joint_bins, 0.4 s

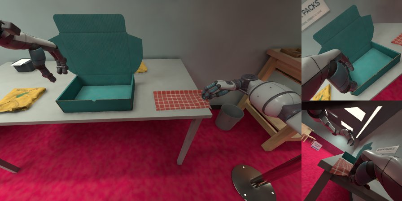R joints 86 52 -50 54 146 -91 -97, 774 -402 11, 2 67 -74, 3 74 67, 0, tips 19 50 153, 26 67 155, 6 69 154. L joints 122 71 -71 115 76 -75 34, 712 337 248, 1 0 -100, -98 18 -1, 39, tips 21 -28 154, 30 -88 155, 6 -88 154. Torso joints 333. Base. Head -5 42. Camera 247 -7 490, 74 -7 -67, -9 -100 0

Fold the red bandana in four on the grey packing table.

129 131 128 134 125 131 132 0 128 128 128 128 128 128 128 128 128 128 128 128 128 128 128 128 84 128 128 128 128 128 128 128 128 128 128 128 128 128 128 128
